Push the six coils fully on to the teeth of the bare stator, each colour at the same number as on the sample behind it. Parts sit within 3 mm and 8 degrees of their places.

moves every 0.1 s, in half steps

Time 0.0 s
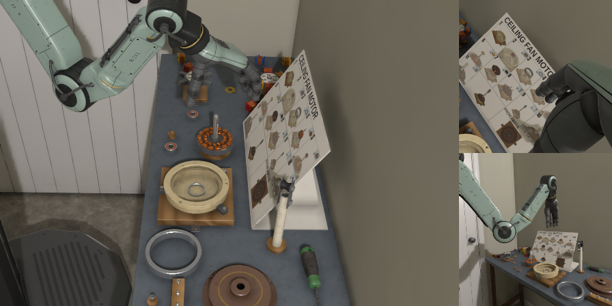C542 R503671491500600500591500542115t519487648i527625649m505626650r484626645e425676501

hold
Rm500498500
Ri497500500m500477498r500488501
Ri495500500m501448482r500451492
Ri493500499m502436455r502430465
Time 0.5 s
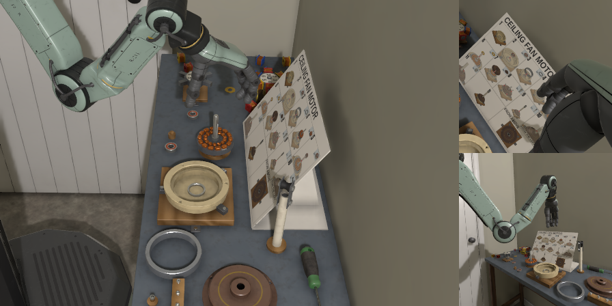C542 R503671491500600500591500542099t519487648i523624649m506585640r483592643e425676501

Rm502453450r503440438
Rm502480464r504472445
hold
Rm500498492r500500491
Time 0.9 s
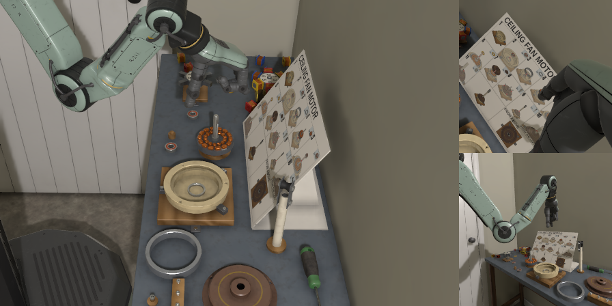C542 R503671491500600500591500542081t520487647i520621650m508553595r487548581e425676501

Rm500500494
Rm500500496 B502500497
B507500490
B514500480
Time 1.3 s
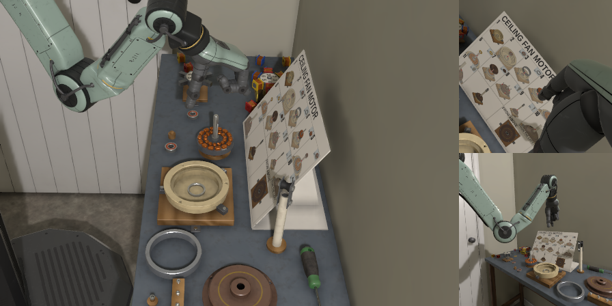C542 R503671489500600500591500541081t520487647i520621650m508553590r487548580e426676501

R503502500 B520499470
B526499461
B531499455
R501500499 B536498448
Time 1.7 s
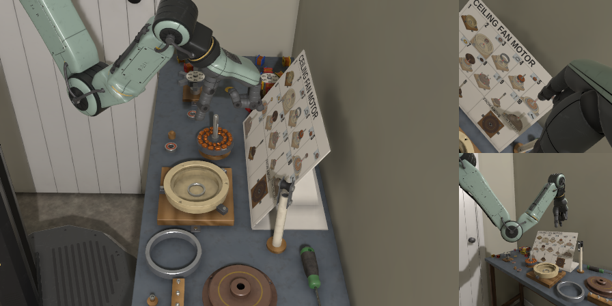C542 R510671475500600500596500529081t520487647i520621650m508553590r487548580e434676497

B539498442
B542498440
R501502499 B543498438
B543497436
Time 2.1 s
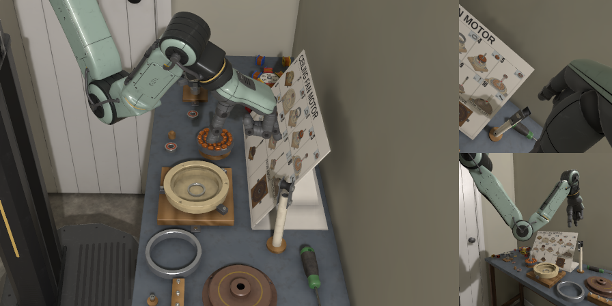C542 R517671454500600500599500510081t520487647i520621650m508553590r487548580e446675490

R499500499 B542497437
B541498442
B538498447
B533498451
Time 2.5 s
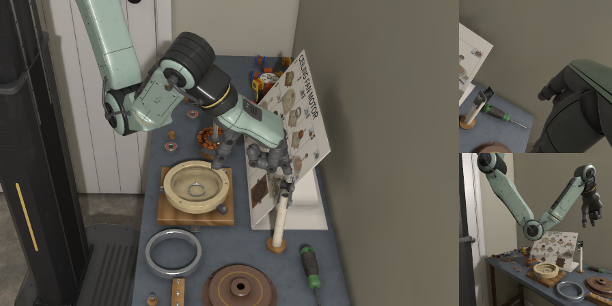C542 R519671432500600500600500492081t520487647i520621650m508553590r487548580e456675481

B528498458
B523499468
R499498501 B517499477
B510499486
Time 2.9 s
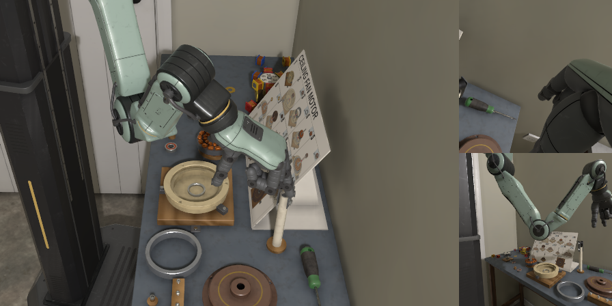C542 R520671421500600500599500483081t520487647i520621650m508553590r487548580e461675475

hold
R498498504
R497498503
hold
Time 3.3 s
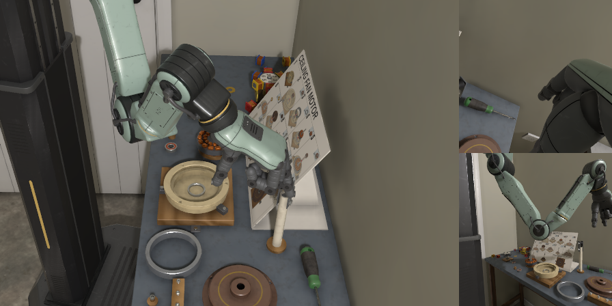C542 R519671422500600500599500483081t520487647i520621650m508553590r487548580e462675474

hold
hold
hold
hold
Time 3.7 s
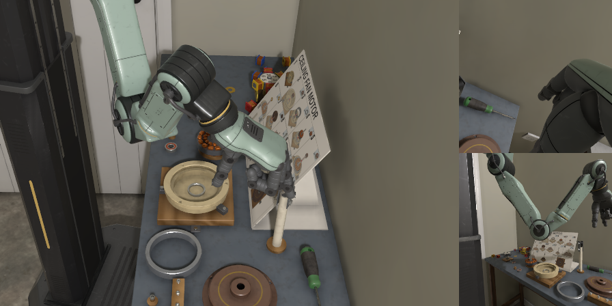C542 R520671421500600500599500483081t520487647i520621650m508553590r487548580e462675474

R493524534501496501500t500502500i500499500 B500500500
R491548566503490500500t500505501i500495500
R490558583503488500500t500508501i500493500
R490556586504486502500t500510501i500494499
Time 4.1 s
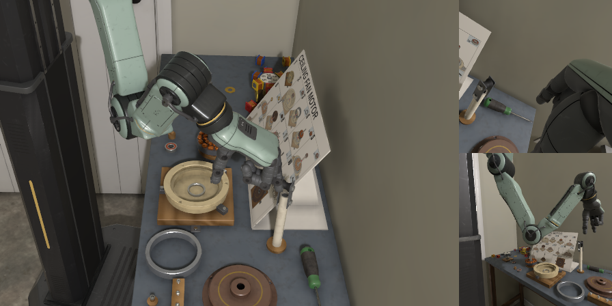C542 R518681436499600502599501490070t520494649i520612652m508553590r487548580e458682485

R489552587506484503500t500511500
R489550585506484503500t500511500i500495499
R489550585506482503500t500510500i500493500
R487548589507480504500t500510500i500491500
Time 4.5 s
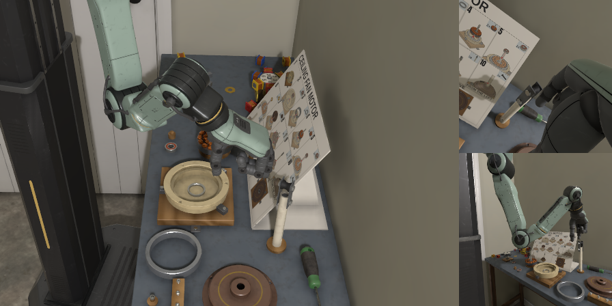C542 R515692455496600505600503503052t520507649i520604650m508553590r487548580e451687500

R487544592507480504500t500505500i500496500m500500499r500500499
R487542592508480503500t501517499i501485499m500500497r500500497
R487538592510478505500t499500500i500499500m500500501r500500499
R487536592510478505500t499500500i499499500m500500501r500500501
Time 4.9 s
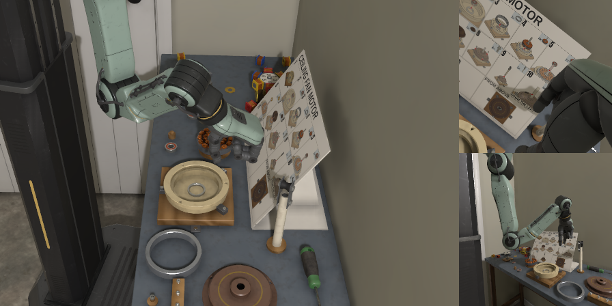C542 R512701476492599510598506520039t520516649i520596650m508552589r487548578e444690514

R486532593508478506500i499505500
R484528594508478506500t500499500
R484524597511478506500
R484522597511478506500
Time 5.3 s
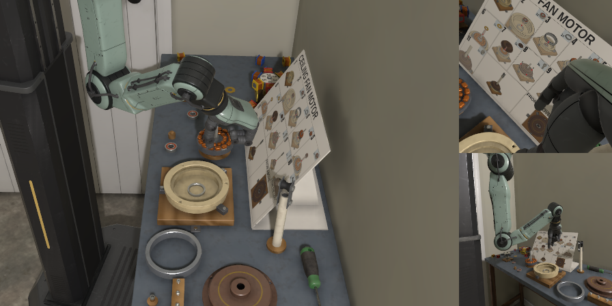C542 R508707497485598514593509536043t519514649i520598650m508552590r487548580e436691523

R484516597510478507500
R485512599510478507500
R487506600510480507500
R487502600510480507500
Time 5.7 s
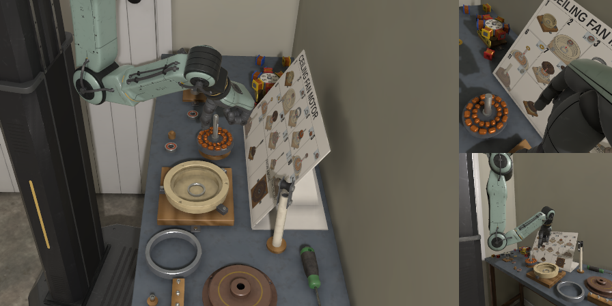C542 R504709519477596516585512552043t519514649i520599650m508552590r487548580e429690528

R487498600510482507500
R490496600510484507500
R492492600510484507500
R494490602508486506500
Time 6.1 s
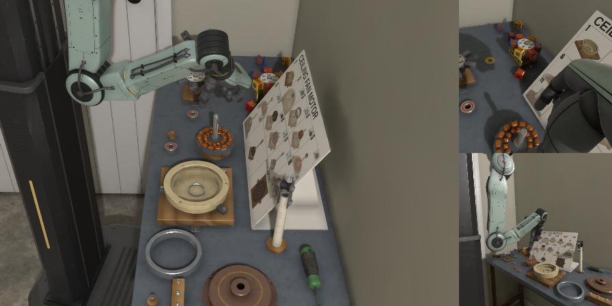C542 R502708541469593517576514563043t519514649i520599650m508552590r487548580e424690526

R497490596507490504500
R497490585507492504500
R500492552
hold
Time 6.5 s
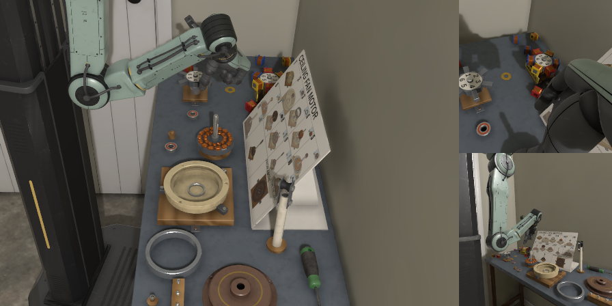C542 R501707556465592517572514567043t519514649i520599650m508552590r487548580e425690523

R503498500504500499500
R501500499503500500500
R503502506t500502500i500498500
R513506537499498499500t500506500i500495500
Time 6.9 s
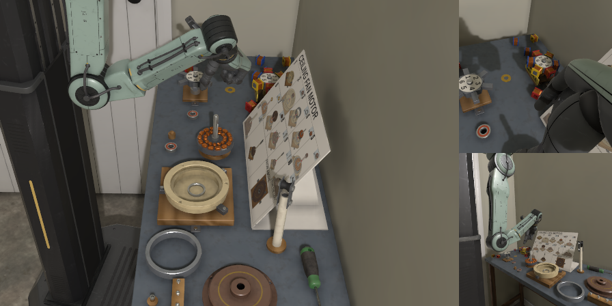C542 R501707557465592518572514568042t519514649i520598650m508552590r487548580e425690523

R526510572497494494500t500509500i500492500
R532514590497492491500t500510500i500494500
R534518597497492491500t501507499i501493499m500500499r500500499
R535520602496490490500t500498500i500499500m500500501r500500499
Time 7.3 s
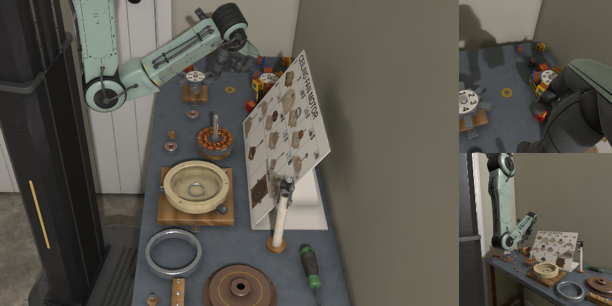C542 R508711577469594513568513572027t520525648i520589650m508552589r487548580e433691521

R535520602498488489500t500499500i500497500m500500501r499500500
R532520602499488487500t500503500i500496500m500500501r499500500
R532522602498488486500t501520496i502481496m500500497r500501498
R534524600498486486500t500501500i500499500m500500499r501500500
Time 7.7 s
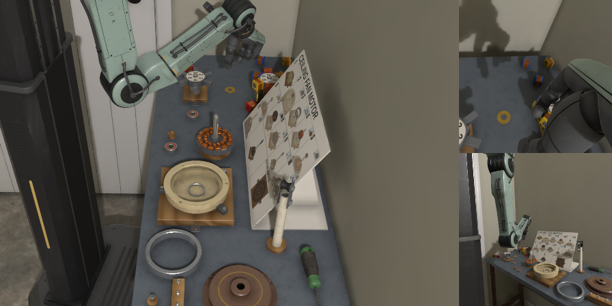C542 R516716599476597507561510578013t520533647i521578648m508552588r486549578e445691526

R534524600498486486500t500497501i499504501
R534526600499486484500t499491502m500500502
R534526600499486484500m500500501
R532526599499486484500
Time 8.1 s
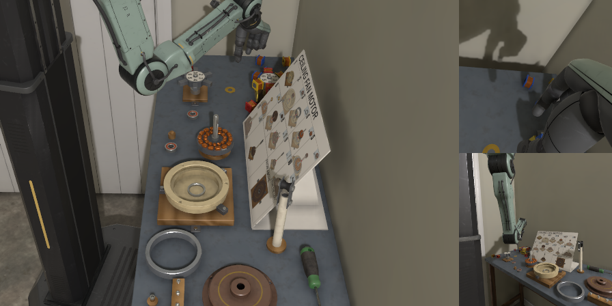C542 R523722620485599502553506585025t519526649i520587650m508552590r487548579e455688537

R532528599500486486500
R532530599500486486500
R534530597500488486500
R534530597502488487500
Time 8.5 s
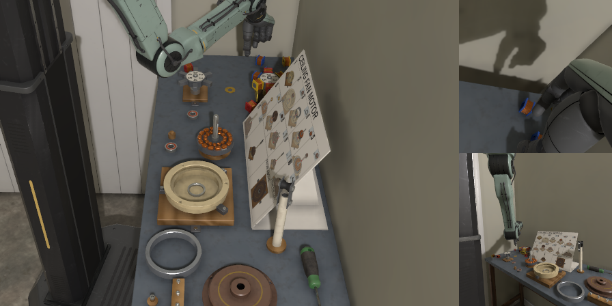C542 R531729642494600500544503590025t519525649i520587650m508552590r487548579e465683550

R534532594503490489500
R530532587502492490500
R526530574502494493500
R517520547
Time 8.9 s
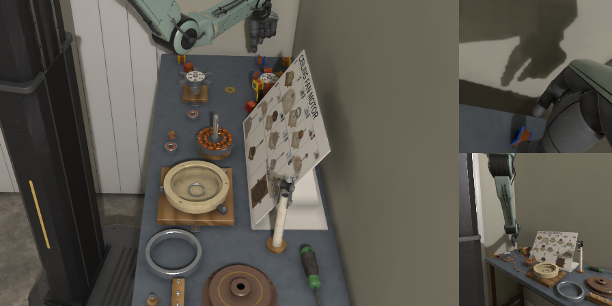C542 R537736659499600500539501592025t519525649i520587650m508552590r487548579e473675564

R508506517
hold
hold
R512520489
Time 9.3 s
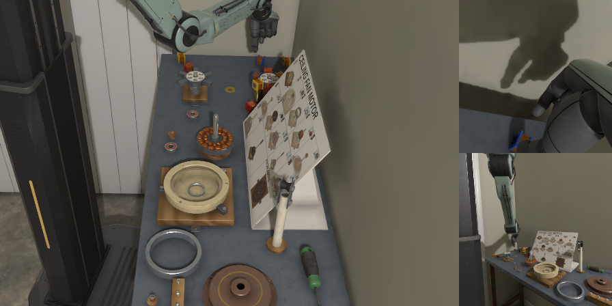C542 R537736660499600501539500592025t519525649i520587650m508552590r487548579e474674565

R520542481500502497500
R519548482
R512542486t500503500i500498500
R504532493t500507500i500495500
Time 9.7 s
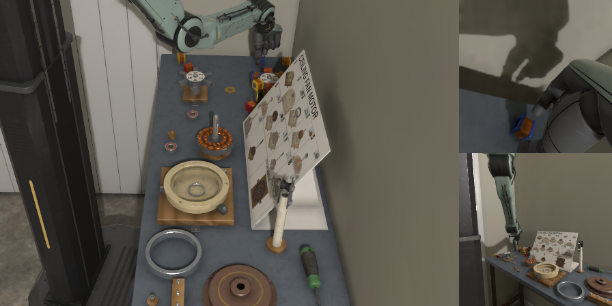C542 R541747657500600500540499592023t519527649i520586650m508552590r487548579e476674564

R500526497t500510500i500492500
R500514500t500505500i501490500
Rt500504500i501495500
Rt500500499i500499500
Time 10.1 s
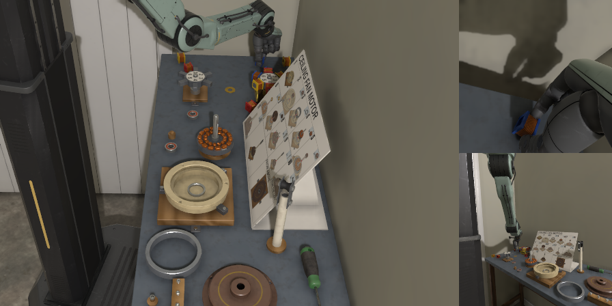C542 R541749657501600501540499592013t519533649i521578650m508552590r487548579e477673565

Rt501507498i501495498m500500499r500500499
Rt501514496i501487496m500500496r500500497
Rt501518495i502483495r500500496
Rm500500496
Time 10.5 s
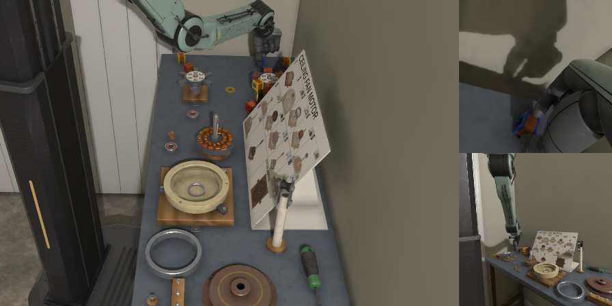C542 R541749657501600501540499592010t519535648i521577650m508552586r487548576e476673565

Rt502516496m500500496r500500497
R499496496m500500496r500500497
R492482483500502500500m500500496r500500497
R483468464m500500496r500500497
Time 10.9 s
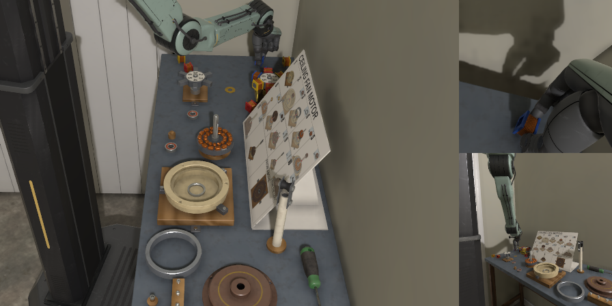C542 R540747654501600501540499591010t519536648i521577650m508553581r487548573e475675563

R472468444m500500496r500501497
R463476428501502501500
R459482421500504503500m500501497r500501497
R456484418
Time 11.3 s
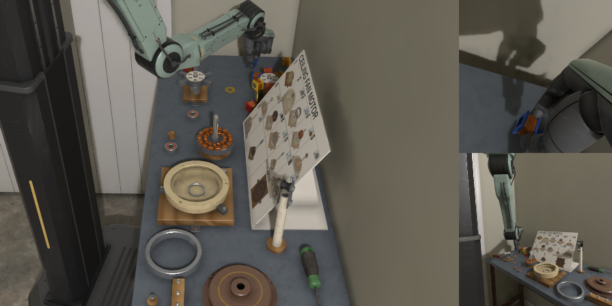C542 R532741638500600501542499591010t519536648i521577650m508553577r487549569e464684549

R455486416500504503500m500501498r499501498
R455488414500504503500
R453490415500504503500r499502499
R452490416500504503500
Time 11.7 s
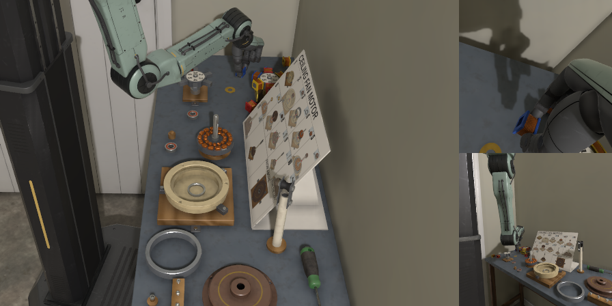C542 R523739622500600502545498589011t519536648i521577650m508554576r486551568e450689534

R450492418497504503500
R449494419497504503500
R449496425
R451496433499502501500
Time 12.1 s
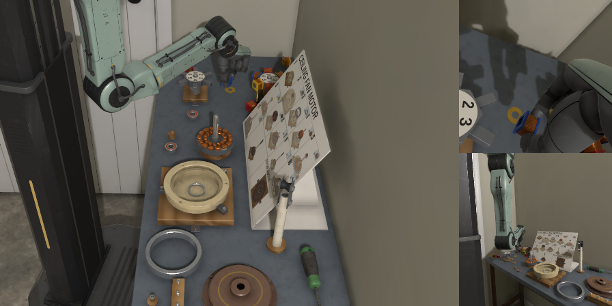C542 R511737605499600502547499588011t519536648i521577650m508554576r486552567e436691521

R455500452
R461504470
R476504486
hold
